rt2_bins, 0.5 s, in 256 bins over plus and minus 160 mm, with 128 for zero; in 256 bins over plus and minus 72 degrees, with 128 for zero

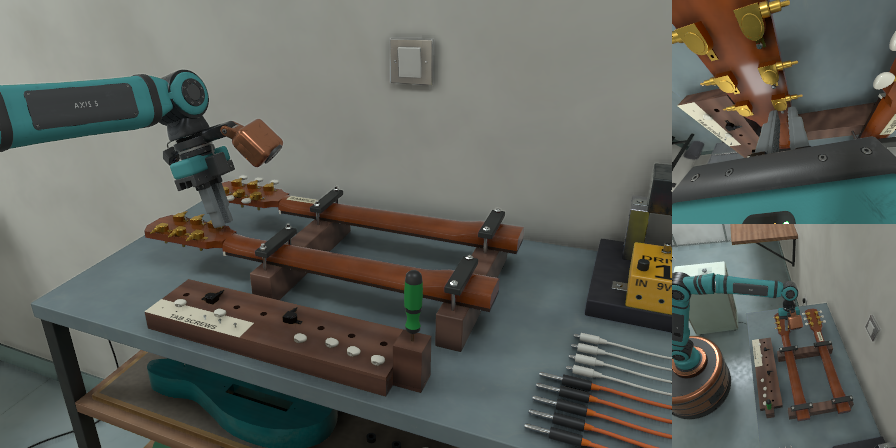R 771 -239 103, -9 -32 -94, 100 -6 -7, 13. Base. Camera -72 -845 555, 83 37 -42, 39 -92 -4

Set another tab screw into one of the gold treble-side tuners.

0 117 124 144 128 127 131 224 128 128 128
